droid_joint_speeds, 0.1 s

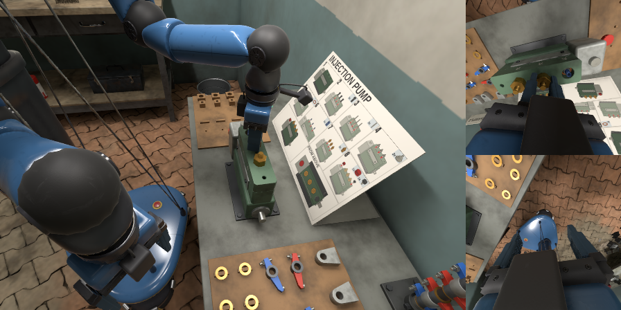R joints 30 -8 121 0 -113 0, 333 -360 181, 0 0 -100, -50 -87 0, 94. L joints -32 26 77 0 -103 -158, 514 -51 179, 0 0 -100, 17 99 0, 27. Torso joints 795. Base. Camera 476 -474 590, -2 67 -74, 100 7 3

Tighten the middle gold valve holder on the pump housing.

[0.00, 0.00, 0.00, 0.00, 0.00, 0.00, 0.00, 0.00, 0.00, 0.00, 0.00, 0.00, -0.14, 0.80, 0.000, 0.000, 0.000, 0.00]
